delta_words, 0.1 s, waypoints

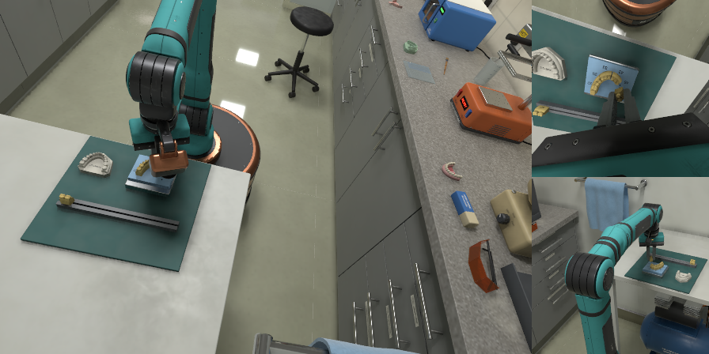R -111 587 460, 0 100 0, 93 0 37, 13. Camera 673, 18 78 60, 98 -22 0

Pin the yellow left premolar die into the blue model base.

R down 11 away 1 tipaway 0 close 13
